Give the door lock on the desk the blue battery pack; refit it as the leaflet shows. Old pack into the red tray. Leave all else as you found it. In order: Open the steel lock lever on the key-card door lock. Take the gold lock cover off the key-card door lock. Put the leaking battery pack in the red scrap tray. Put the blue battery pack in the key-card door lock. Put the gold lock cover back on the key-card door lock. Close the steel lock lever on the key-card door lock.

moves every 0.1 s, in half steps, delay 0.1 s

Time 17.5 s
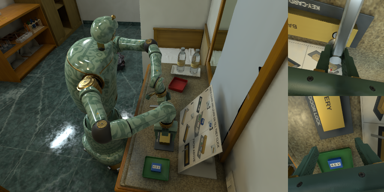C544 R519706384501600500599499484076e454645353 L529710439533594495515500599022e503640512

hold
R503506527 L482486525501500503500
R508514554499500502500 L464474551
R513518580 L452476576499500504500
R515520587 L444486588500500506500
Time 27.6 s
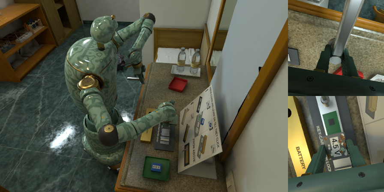C544 R524711412508593537598500480043e460654355 L489702500524597496515500599022e501618562

R533498613501510498500
R531498612501510498500e570500558
R531498612501510498500
R531498612501510498500
R531498612501510498500
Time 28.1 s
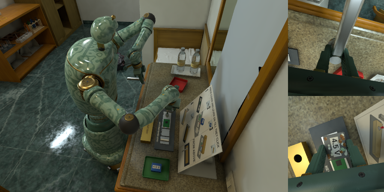C544 R533710443510593535596500471043e480654370 L489702500524597496515500599022e501618562

R531498612501510498500
R531498612501510498500
R531500612501510498500
R531500612501510498500
R531498612501510498500
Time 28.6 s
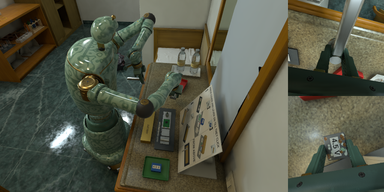C544 R542710473513593534593500463043e495655394 L489702500524597496515500599022e501618562

R531498612501512498500
R532498610501512498500
R532500610501510496500
R532502610501510496500
R530510603501510498500
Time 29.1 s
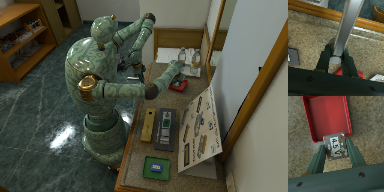C544 R550710499516593533589501455043e501655425 L489702500524597496515500599022e501618562

R520532572501508498500
R511550538501508498500
R506540513
hold
hold
